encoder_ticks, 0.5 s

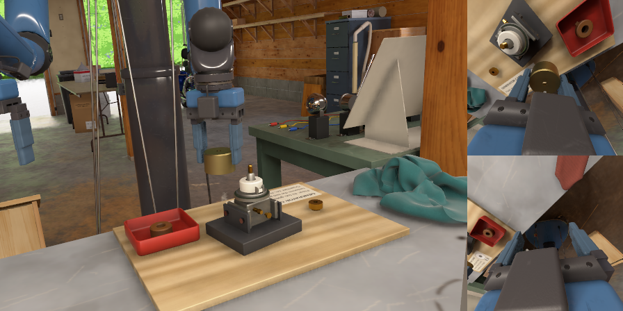R joints -19 23 85 0 -108 19, 545 -59 181, 0 0 -100, 0 -100 0, 94. L joints 12 -1 109 0 -108 -24, 419 287 137, 1 -1 -100, -21 -98 1, 57. Torso joints 797. Base. Camera 1142 410 334, -96 -13 -26, -11 99 -6
1836,2313,3011,2048,820,2260,94,2187,2039,3286,2054,822,1776,57,797,0,0,2048

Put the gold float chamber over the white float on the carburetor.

1836,2312,3012,2048,820,2260,94,2252,2176,3207,2052,759,2109,52,797,0,0,2048
